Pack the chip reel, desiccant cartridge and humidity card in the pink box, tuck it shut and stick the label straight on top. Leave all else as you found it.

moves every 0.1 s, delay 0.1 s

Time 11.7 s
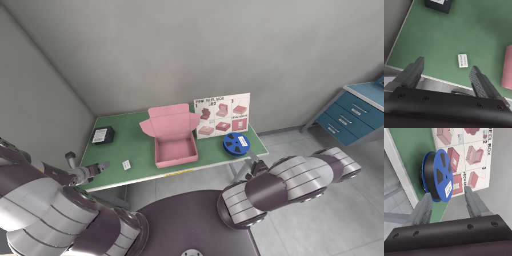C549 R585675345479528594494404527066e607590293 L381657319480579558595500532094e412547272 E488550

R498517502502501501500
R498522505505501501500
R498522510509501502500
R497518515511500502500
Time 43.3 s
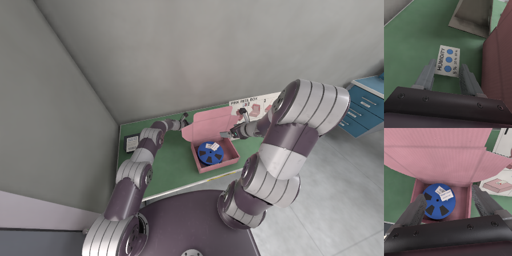C550 R552640365465576555585500553094e555538297 L508682406575556536544500410049e456608329 E488550

L460490488499497501500
L455488487499496501500
L454488486498496501500
L454489485498495502500
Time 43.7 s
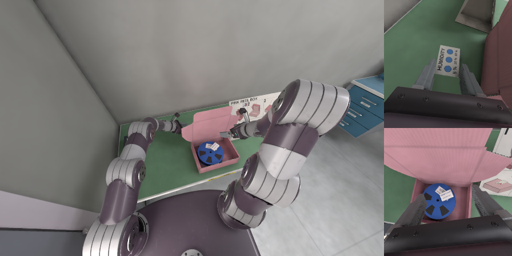C550 R552640365465576555585500553094e555538297 L493679402572557540548500413049e450599328 E488550

L455489484498494502500
L456489482498494502500
L457489480498494502500
L462490475498493503500
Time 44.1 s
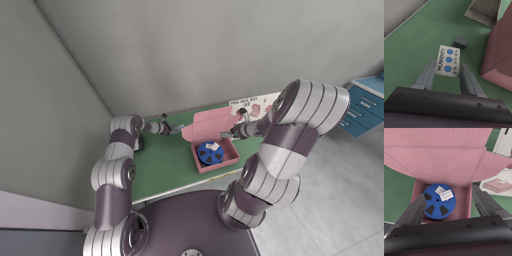C550 R552640365465576555585500553094e555538297 L471673394566560545557499418049e437585323 E488550

L469491470498492503500
L477492465497493502500
Re500500500 L484493461497494502500e492473485
L492493457498494502500
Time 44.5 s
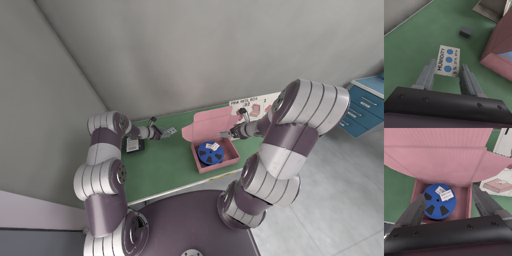C550 R552640365465576555585500553094e555539297 L459670381558563551566499425049e432573315 E488550

L500494455498494502500
L507496455498495501500
L512497456498496501500
L518498458498496501500
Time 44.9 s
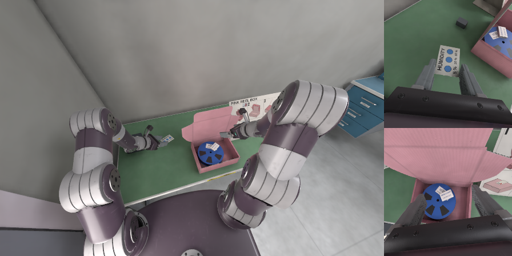C550 R552641366465576555585500553094e555539298 L459668362551566555573500432049e435564307 E488550

L524499460499497501500
L527500463499497501500
L526500466499497500500
L519500474
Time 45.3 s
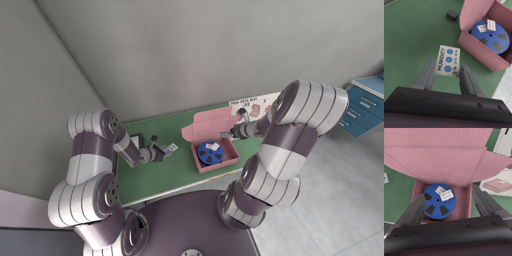C550 R552641366465576555585500553094e555539298 L469668346547568557577500436049e444560302 E488550

L512499484499500500500
L505499492
L501500497500500500500
hold
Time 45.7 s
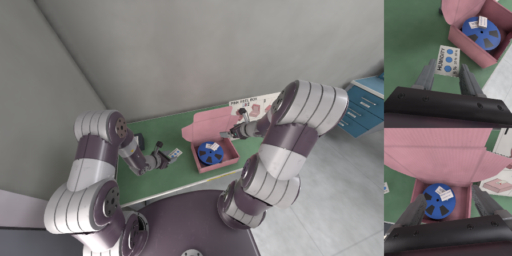C549 R552641366465576555585500553094e555539298 L474668340546568557578500437049e446560301 E488550

hold
hold
B498494501
B495484502
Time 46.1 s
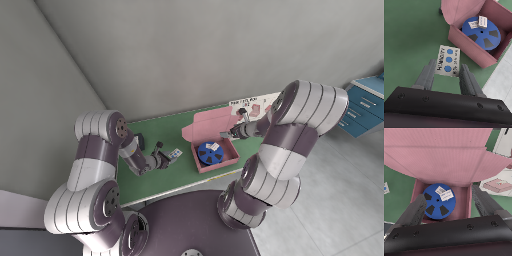C550 R553641366465576555585500553094e556539298 L474668340546568557578500437049e448560301 E488550

B493472504
B490462506
B487453507
B485446508
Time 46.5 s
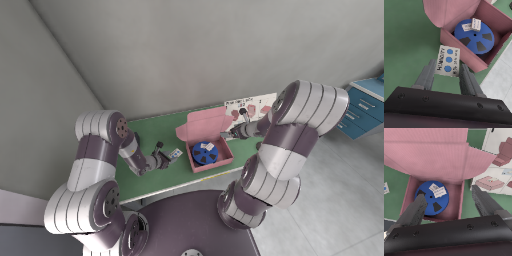C550 R553641366465576555585500553094e556539298 L475668340546568557578500437049e448560301 E488550

B484442509
B483439510
B483439510
B484441509
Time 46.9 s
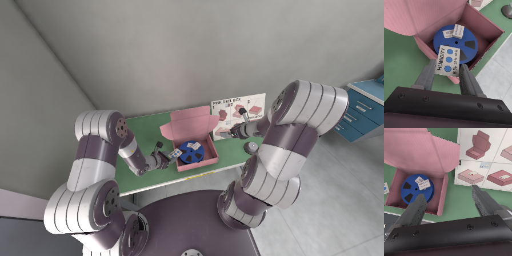C549 R552641366465576555585500553094e555539298 L474668340546568557578500437049e446560302 E488550

B485444509
B486450508
B488459506
B491468505
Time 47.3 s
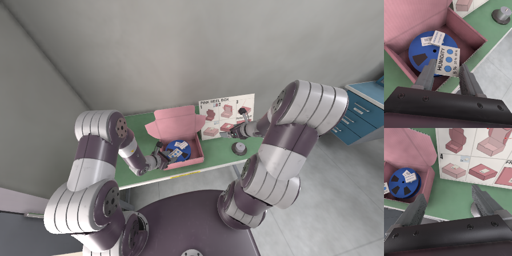C550 R551641366465576555585501553094e553539298 L473668340546568557578500437049e445560301 E488550

B494479503
B498490501
hold
hold
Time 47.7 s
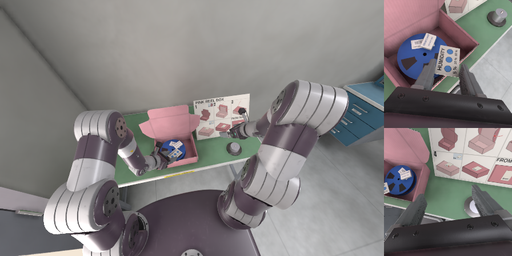C549 R551641366465576555585500553094e554539298 L473668340546568557578500437049e445560301 E488550

hold
hold
hold
hold
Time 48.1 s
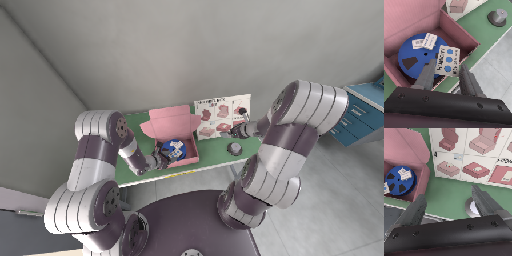C550 R552641366465576555585500553094e555539298 L474668340546568557578500437049e446560301 E488550

hold
hold
L499500502500503500500
L500501506500507500500
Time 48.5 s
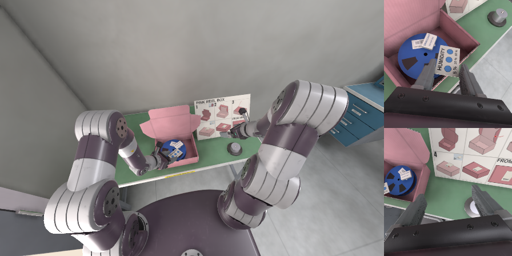C549 R552641366465576555585500553094e555539298 L474668341547568556576500436049e446560302 E488550

L500503511500512500500
L499505515499516501500
L498506516499518501500
R498499500 L498506516500518501500
